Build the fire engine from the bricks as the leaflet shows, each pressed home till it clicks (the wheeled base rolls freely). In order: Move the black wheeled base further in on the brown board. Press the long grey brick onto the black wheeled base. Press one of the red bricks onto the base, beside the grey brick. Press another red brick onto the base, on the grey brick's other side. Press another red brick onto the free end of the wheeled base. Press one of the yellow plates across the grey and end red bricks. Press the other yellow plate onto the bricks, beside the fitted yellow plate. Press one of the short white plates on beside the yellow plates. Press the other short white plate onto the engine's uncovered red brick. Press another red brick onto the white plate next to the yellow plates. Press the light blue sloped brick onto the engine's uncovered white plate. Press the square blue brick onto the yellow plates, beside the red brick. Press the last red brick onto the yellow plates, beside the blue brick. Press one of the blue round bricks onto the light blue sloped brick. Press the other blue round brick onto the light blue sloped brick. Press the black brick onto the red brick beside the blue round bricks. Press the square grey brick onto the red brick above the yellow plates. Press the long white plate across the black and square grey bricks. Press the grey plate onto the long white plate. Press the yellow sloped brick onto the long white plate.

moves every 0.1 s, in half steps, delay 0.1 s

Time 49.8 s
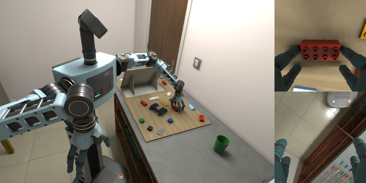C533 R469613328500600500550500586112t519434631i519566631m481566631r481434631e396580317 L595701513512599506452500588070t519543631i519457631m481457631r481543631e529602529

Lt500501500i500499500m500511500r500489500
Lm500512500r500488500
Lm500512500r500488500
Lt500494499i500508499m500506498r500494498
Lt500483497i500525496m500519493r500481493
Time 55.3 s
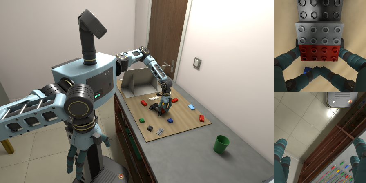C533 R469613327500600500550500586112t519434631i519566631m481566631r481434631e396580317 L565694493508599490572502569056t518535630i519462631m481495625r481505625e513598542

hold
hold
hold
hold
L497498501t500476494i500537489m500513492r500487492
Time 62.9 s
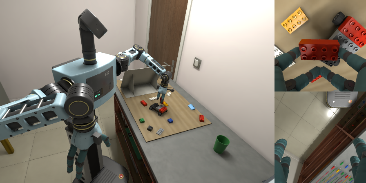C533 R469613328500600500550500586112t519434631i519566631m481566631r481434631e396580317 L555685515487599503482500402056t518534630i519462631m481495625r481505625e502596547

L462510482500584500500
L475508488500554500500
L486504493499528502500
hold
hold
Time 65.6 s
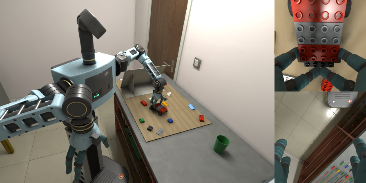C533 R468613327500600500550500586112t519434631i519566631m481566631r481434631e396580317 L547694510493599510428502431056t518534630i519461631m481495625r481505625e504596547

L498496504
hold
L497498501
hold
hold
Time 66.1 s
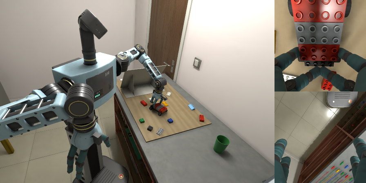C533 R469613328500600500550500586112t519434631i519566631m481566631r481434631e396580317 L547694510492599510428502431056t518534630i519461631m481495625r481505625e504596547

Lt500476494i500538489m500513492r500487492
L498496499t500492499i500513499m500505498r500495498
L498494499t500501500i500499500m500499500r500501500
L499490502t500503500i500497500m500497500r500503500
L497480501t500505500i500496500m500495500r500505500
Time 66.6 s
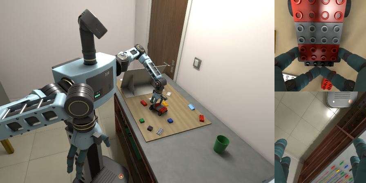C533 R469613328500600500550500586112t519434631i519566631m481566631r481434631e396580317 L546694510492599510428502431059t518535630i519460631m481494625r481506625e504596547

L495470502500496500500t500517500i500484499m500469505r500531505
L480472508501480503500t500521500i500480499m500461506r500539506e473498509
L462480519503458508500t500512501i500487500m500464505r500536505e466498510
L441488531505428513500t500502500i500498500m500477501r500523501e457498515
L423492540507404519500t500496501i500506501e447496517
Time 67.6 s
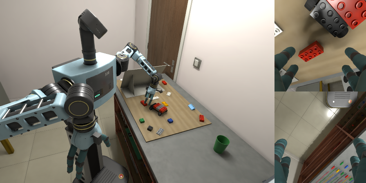C533 R469613328500600500550500586112t519434631i519566631m481566631r481434631e396580317 L530689518475597502491500400086t518551631i519449631m481450631r481550631e487594551

L461528521495414515500e470504503
L476524513497444512500e483506498
L488514506
hold
hold
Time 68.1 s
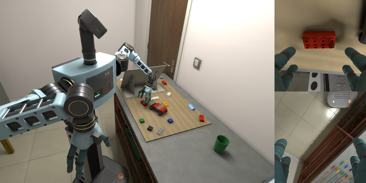C533 R469613328500600500550500586112t519434631i519566631m481566631r481434631e396580317 L520693523468593481550500414085t518551631i519449631m481449631r481551631e480595552

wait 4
L500500500
hold
hold
hold
L496520503t500496500i500506500m500505500r500495500
L496538503
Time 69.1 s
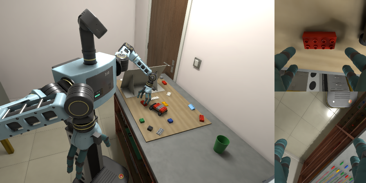C533 R469613328500600500550500586112t519434631i519566631m481566631r481434631e396580317 L520694523468593480553500415085t518551631i519449631m481449631r481551631e481595552

L496544503
L497536501i500504500m500503500r500497500
L497520501501500498500t500490500i500515500m500515500r500485500
L497510501t500497500i500506500m500505500r500495500
Lt500490499i500513499m500515499r500485499
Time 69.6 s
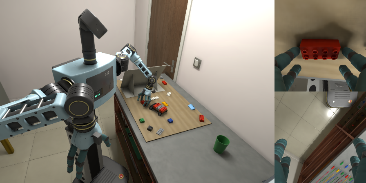C533 R469613328500600500550500586112t519434631i519566631m481566631r481434631e396580317 L520700523468593480553500415072t518545631i519457631m481456631r481544631e485597551

Lt500503500i500493500m500494500r500506500
Li500492500
Lt500505500i500490500m500491500
Li500495500
Lt500495500i500507500m500506500r500494500
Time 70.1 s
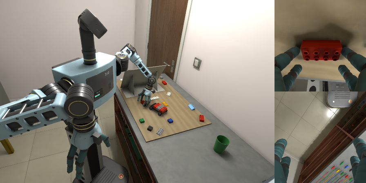C533 R469613328500600500550500586112t519434631i519566631m481566631r481434631e396580317 L520701524468593481553500415073t518544631i519456631m481456631r481544632e485597551

Lt500488500i500512500m500511500r500489500
L498498499i500512500m500512500
Lt500488500i500512500m500511500r500489500
Lt500502500i500499500m500512500r500488500
Lm500512500r500488500
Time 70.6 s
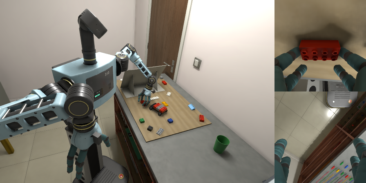C533 R469613328500600500550500586112t519434631i519566631m481566631r481434631e396580317 L520700523468593481553500415059t518536632i519461631m481468631r481532632e485597551

Lt500499499i500501499m500506499r500494499
Lt500486498i500517498m500513496r500487496
L497498501t500474494i500535491m500526488r500473488
L497492501t500469491i500546484m500535481r500465481
L497482501m500527485r500473485
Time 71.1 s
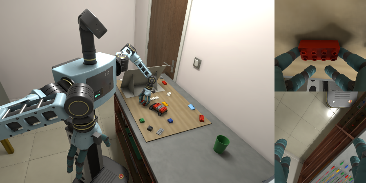C533 R469613328500600500550500586112t519434631i519566631m481566631r481434631e396580317 L520700523468593481553500415057t518535631i519461631m481490626r481510626e485596551

L499466502t500469490i500549481m500518490r500483490e472498502
L500454500500502500500m500517491e472494502
L509450495500520500500i500548482e486492502
L522454491500542500500e518492500
L541460484500574500500e554500495
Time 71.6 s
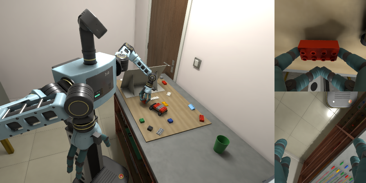C533 R468613328500600500550500586112t519434631i519566631m481566631r481434631e396580317 L521693523468593482549500413056t518534630i519461631m481495624r481506624e481595552

L557468479500598500500e580502490
L568474473500612500500e595508483
L571478472500620500500
L567482472500622500500
L559484475500620500500
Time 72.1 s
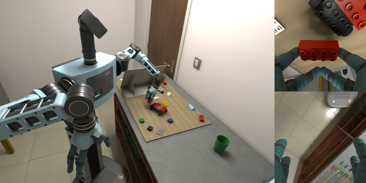C533 R469613328500600500550500586112t519434631i519566631m481566631r481434631e396580317 L532688520464593506484500401056t518534630i519461631m481495625r481506625e494596550

L548488479500606500500
L539490483500586500500
L525494490502556501500
hold
hold
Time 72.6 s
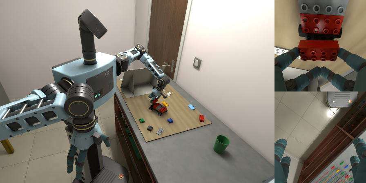C533 R469613328500600500550500586112t519434631i519566631m481566631r481434631e396580317 L541686517473593526430500429056t518534630i519461631m481495625r481506625e506596546

hold
hold
L497510496501502498500
L496520494502502496500
L497528492
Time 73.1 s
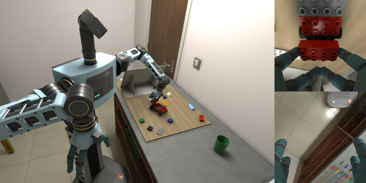C533 R469613328500600500550500586112t519434631i519566631m481566631r481434631e396580317 L542686516474593528427500431056t518534630i519461631m481495625r481506625e507596545

L498530495
L500524496501500498500
L501516498
L500510500
L498506499
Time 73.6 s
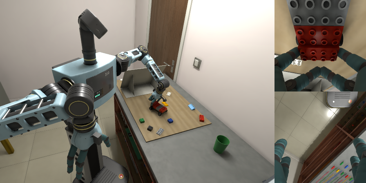C533 R469613328500600500550500586112t519434631i519566631m481566631r481434631e396580317 L542691515476593529427502432056t518534630i519461631m481495625r481506625e510597544

L497510501
L497516501
L499522502
L500528504
Lt501471492
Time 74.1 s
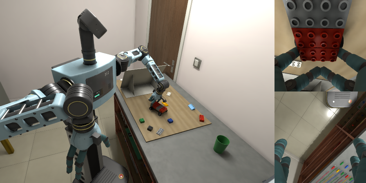C533 R468613327500600500550500586112t519434631i519566631m481566631r481434631e396580317 L542693515476593529427502432056t518533630i519460631m481495625r481506625e511597543

Lt501469490
L499514506
L497506505
L498500504
L498496504
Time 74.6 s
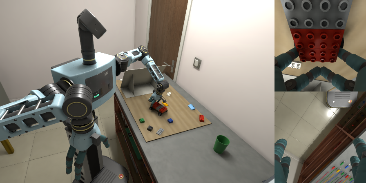C533 R468613327500600500550500586112t519434631i519566631m481566631r481434631e396580317 L542693515477593528427502432056t518533630i519460631m481495625r481506625e511597543

hold
hold
hold
hold
hold
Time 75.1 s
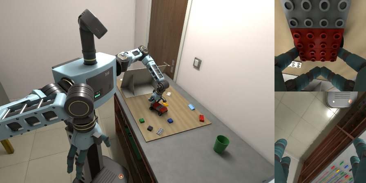C533 R469613328500600500550500586112t519434631i519566631m481566631r481434631e396580317 L542693515476593529427502432056t519533630i519460631m481495625r481506625e511597543

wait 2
Lt500477494i500539489m500513492r500486492
L498496499t500492499i500514499m500504498r500495498
L498494499t500501500i500499500m500499500r500501500
L498490499t500503500i500497500m500497500r500503500
L497480501t500505500i500495500m500496500r500505500
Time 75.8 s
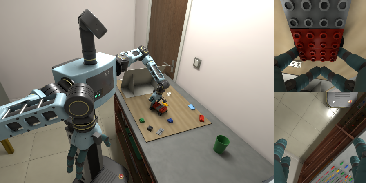C533 R469613328500600500550500586112t519434631i519566631m481566631r481434631e396580317 L542693515476593529427502432059t519534630i519459631m481494625r481507625e511597543

L497468501t500515500i500486500m500471505r500529505
L497454501t500514501m500468506r500531506e475500510
L497448501t500506501i500494500m500470505r500529505
L497458501t500498501i500503500m500482502
Li500509500m500490500r500509500
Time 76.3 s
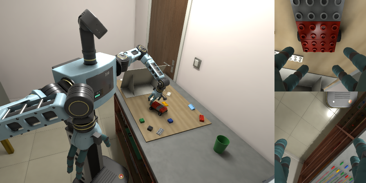C533 R469613328500600500550500586112t519434631i519566631m481566631r481434631e396580317 L542688515476593529427502432085t519548631i519447631m481470630r481531630e507596545

Li500509500m500495500
hold
hold
Lm500499500r500501500
hold
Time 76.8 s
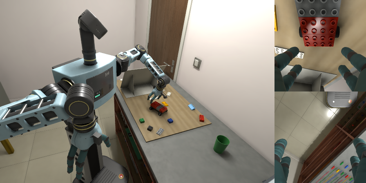C533 R469613328500600500550500586112t519434631i519566631m481566631r481434631e396580317 L542684515476593529427502432072t519544631i519456631m481457631r481543631e506596546

Lt500503501i500497501m500496501r500504501
Lt500510501i500490501m500489501r500511501
Lt500517501i500483501m500482501r500518501
Lt500516499i500481499m500481499r500519499
Lt500513499r500514499
hold
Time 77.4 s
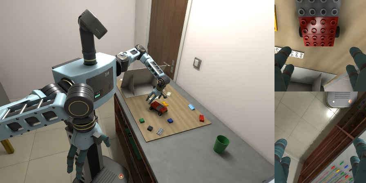C533 R469613328500600500550500586112t519434631i519566631m481566631r481434631e396580317 L542684515476593529427502432102t519559633i519441632m481441632r481558632e506596546

Lt500503499
hold
L504500502500502500500t500494500i500506500m500506500r500494500
L525510512493508497500t500488500i500512500m500512500r500488500
L552522525486514493500t500488500i500512500m500512500r500488500
L585536541477522484500t500489500i500511500m500511500r500489500
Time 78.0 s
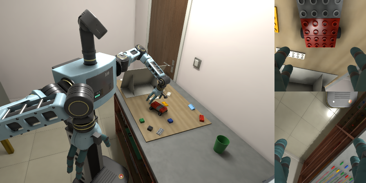C533 R469613328500600500550500586112t519434631i519566631m481566631r481434631e396580317 L544684516477593528426501433100t519558632i519442631m481442631r481559631e506596546

L609548550470530479500t500489500i500511500m500511500r500489500
L618554555466536475500t500489496i500511497m500512496r500489498
L612556554464538474500t500489491i500511492m500512491r500489493
L592560549467534475500t500496499i500513486m500514485r500488487
L570564543475526479500t500499504i500516483m500515483r500484482
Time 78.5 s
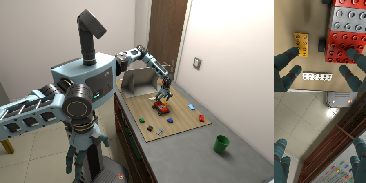C533 R468613327500600500550500586112t519434631i519566631m481566631r481434631e396580317 L563692523491599509414497450078t518552625i519458627m481459627r481542628e509597544

L550558535486516482500t500489504i500509496m500507497r500490495
Lt500470499i500510505m500508505r500490505
L510510507499500502500t501466500m500505508
R513498506 L509506504t501469500i500500505m500500505r500500505
Lt501481499i500491501m500492502r500509501
